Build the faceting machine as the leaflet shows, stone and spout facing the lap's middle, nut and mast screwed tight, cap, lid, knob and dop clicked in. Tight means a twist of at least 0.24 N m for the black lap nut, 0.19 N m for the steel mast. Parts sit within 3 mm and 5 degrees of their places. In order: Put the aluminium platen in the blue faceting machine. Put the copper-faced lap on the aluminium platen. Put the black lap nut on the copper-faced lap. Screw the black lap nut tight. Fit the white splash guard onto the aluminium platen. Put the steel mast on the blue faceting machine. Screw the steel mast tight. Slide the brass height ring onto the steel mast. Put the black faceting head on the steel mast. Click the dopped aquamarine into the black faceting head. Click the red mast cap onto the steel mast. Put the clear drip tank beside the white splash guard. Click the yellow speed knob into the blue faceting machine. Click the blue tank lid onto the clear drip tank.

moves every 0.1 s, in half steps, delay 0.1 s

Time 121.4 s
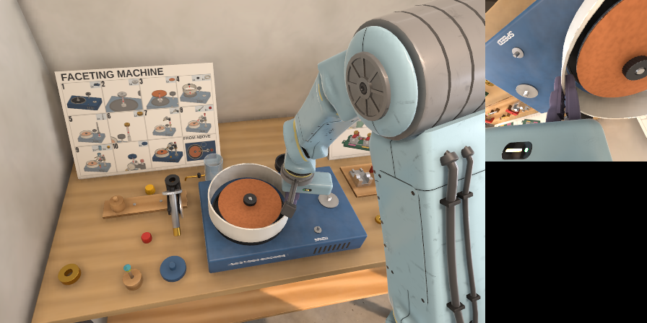C545 R535648358500600500400500507003e539533307

R502510496
R501512497
R500512500
R498512501
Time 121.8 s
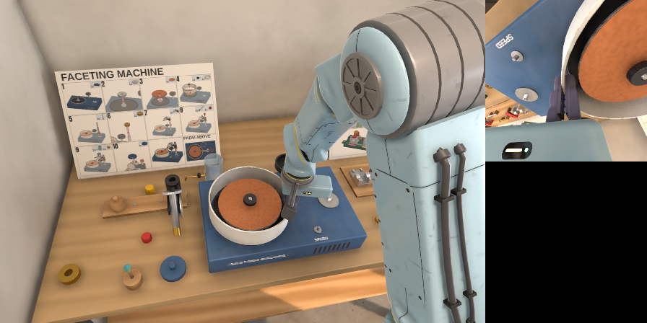C545 R536651357499600499400500507003e538534309

R498512501
R497508499
R498504501500500500500
R498504501
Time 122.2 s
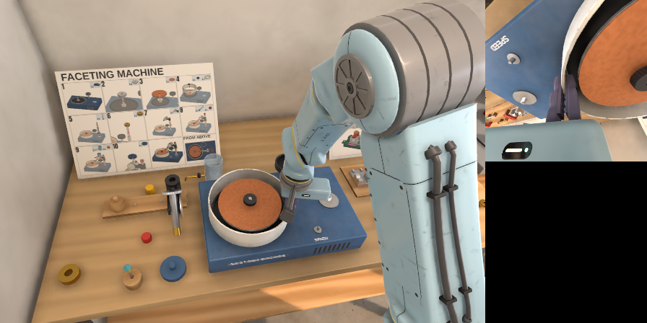C545 R535652357500600499400500507003e537535310

hold
hold
R498504501500498500510
R498504501500498500507
hold
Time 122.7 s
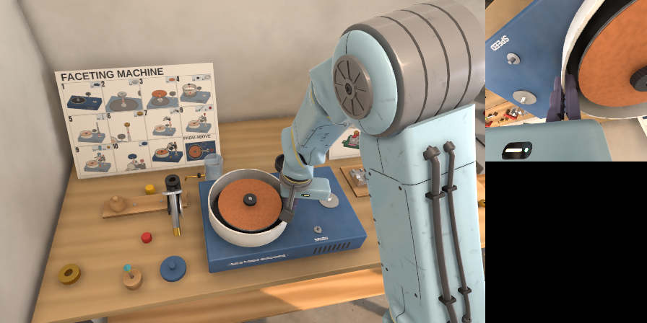C545 R535652357500600500400500507008e537535311

hold
hold
R497496499
R497488499
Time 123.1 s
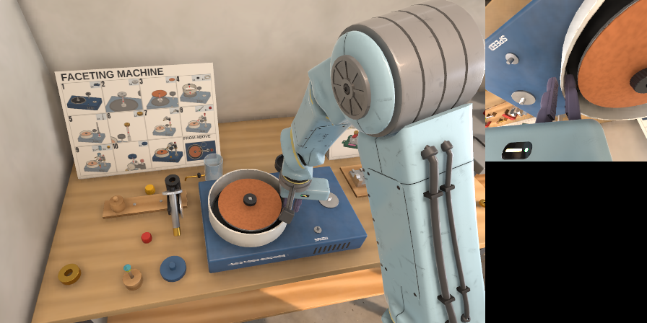C545 R535653357500600499400500507013e537535310

R497474499
R500456504500496500500
R504440511500490500500
R511428528500478500500
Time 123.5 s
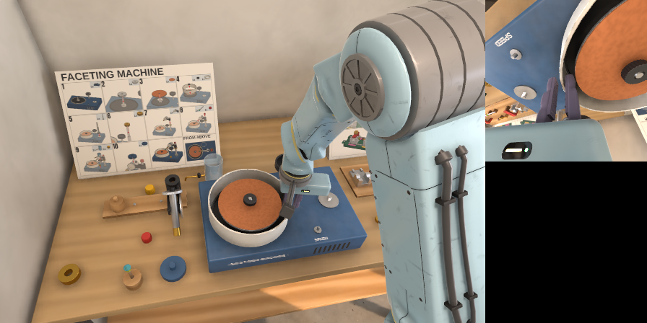C545 R535645358500600499400500504013e540531305

R518422545500462500500
R527422563500448500500
R532424576500438500500
R537438585500434500514
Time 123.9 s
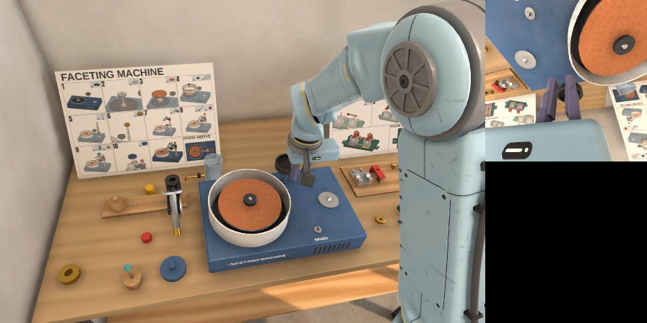C545 R539629369500600500404500473013e547529305

R540452595500430500500
R543470600500432500500
R543484604503434501500
R545492608503432501500
